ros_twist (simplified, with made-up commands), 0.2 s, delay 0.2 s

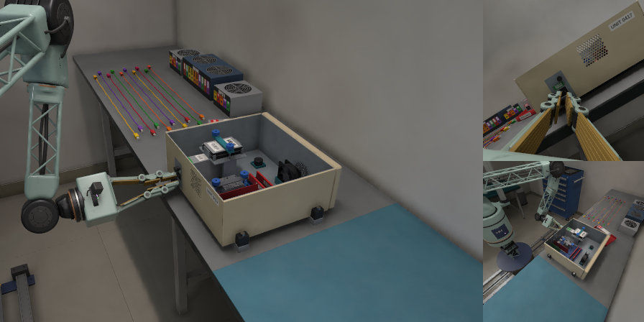R 605 379 843, 100 0 0, 0 -77 -64, 12. Base. Camera 282 -554 1512, 44 73 -52, 87 -49 5

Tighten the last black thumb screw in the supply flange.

twist: {linear: {x: 0.000, y: 0.000, z: 0.000}, angular: {x: 0.00, y: 0.00, z: 0.00}}
gripper: {position: 0.007}
cmd_vel: {linear: {x: 0.000, y: 0.000}, angular: {z: 0.00}}
